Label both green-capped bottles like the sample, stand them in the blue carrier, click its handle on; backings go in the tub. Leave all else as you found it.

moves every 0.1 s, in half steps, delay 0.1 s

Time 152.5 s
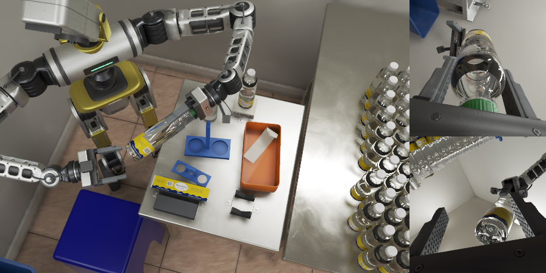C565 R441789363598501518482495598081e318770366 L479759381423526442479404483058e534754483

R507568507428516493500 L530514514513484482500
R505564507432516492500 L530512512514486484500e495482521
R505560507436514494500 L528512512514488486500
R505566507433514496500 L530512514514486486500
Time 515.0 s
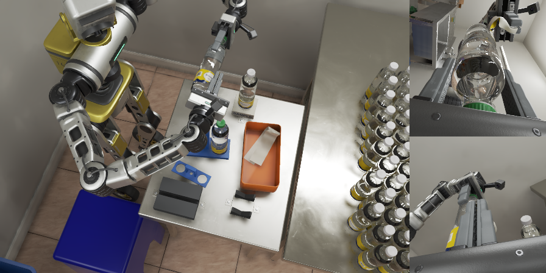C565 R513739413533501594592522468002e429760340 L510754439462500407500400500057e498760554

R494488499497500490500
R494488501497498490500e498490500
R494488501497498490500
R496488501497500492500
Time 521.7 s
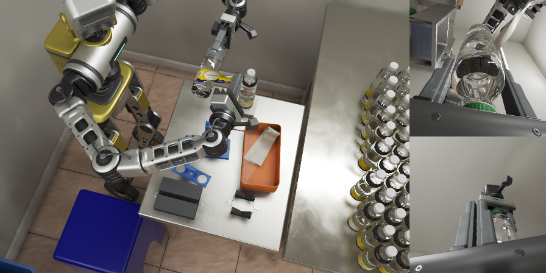C565 R527734408533500594540591486002e439750347 L510753439463500407500400500057e498760554

R507510503504500512500
R507512503504500514500
R506512501504500512500
R504508501503500510500
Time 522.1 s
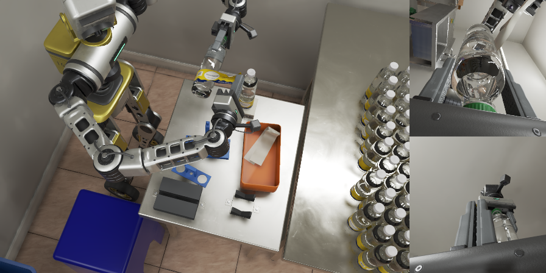C565 R528736408533501594532594488002e440750348 L510753439463500407500400500057e498760554

R502504502
hold
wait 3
R502502500501498504500
R504506499501496508500
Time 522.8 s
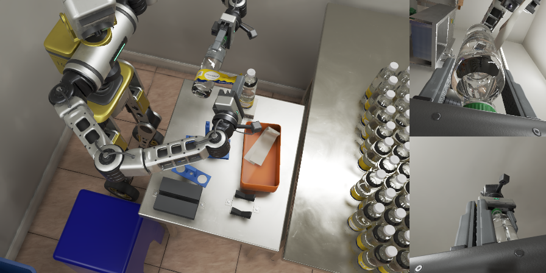C565 R529737408533501595529595489002e441751348 L510753439463500407500400500057e498760554

R504504499501494506500
R502502500498494502500
hold
hold
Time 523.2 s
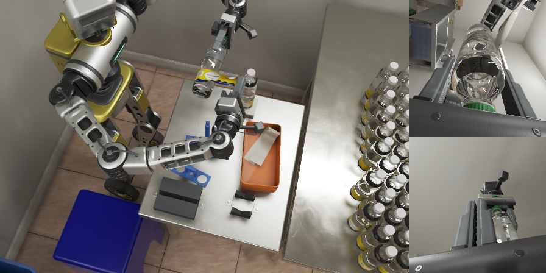C565 R530738408529502596526596490002e443750350 L510753439463500407500400500057e498760554

hold
hold
hold
R502504498503502508500
R502512498506504515500
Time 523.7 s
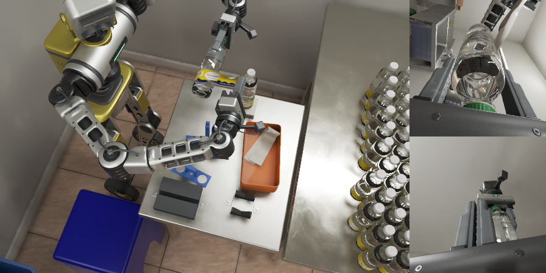C565 R530738408529503596525596490002e443750350 L510753439463500407500400500057e498760554

R502522498509504521500
R504526497510500525500
R504530499510500529500
R502532502511500531500e498504498
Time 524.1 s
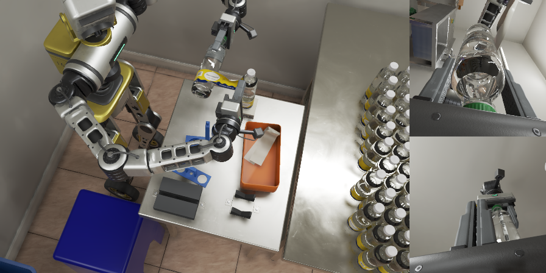C565 R530743408530501595509599496002e442752349 L510753439463500407500400500057e498760554

R498532500511500531500
R498530498511500531500
R496532501511500531500
R494532501511500531500
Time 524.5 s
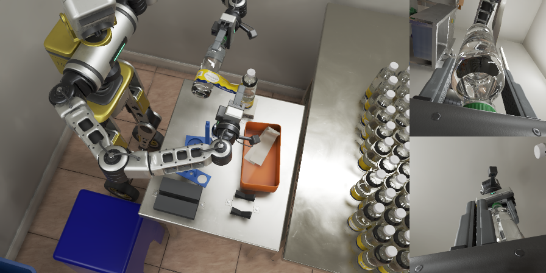C565 R530750408530500595486599504002e442754348 L510754439463500407500400500057e498760554

R492530503511500531500
R490528503511500531500
R488526504511500531500
R488526504511500531500
